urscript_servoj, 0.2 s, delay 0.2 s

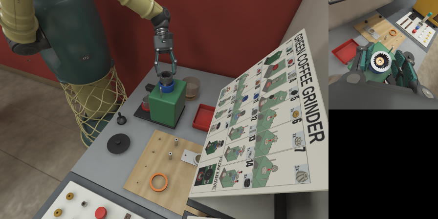R joints 141 -14 61 103 -81 -76 132, 612 252 1046, 66 -32 -68, -44 -90 -1, 56. Torso joints 560. Camera 1130 -86 1491, -56 35 -75, 55 84 -2
servoj([2.4657, -0.2519, 1.0731, 1.8020, -1.4218, -1.3256, 2.2954])
rq_move(128)
set_torso([0.560])

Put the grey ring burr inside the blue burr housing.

servoj([2.4626, -0.2541, 1.0730, 1.8035, -1.4243, -1.3262, 2.3001])
rq_move(152)
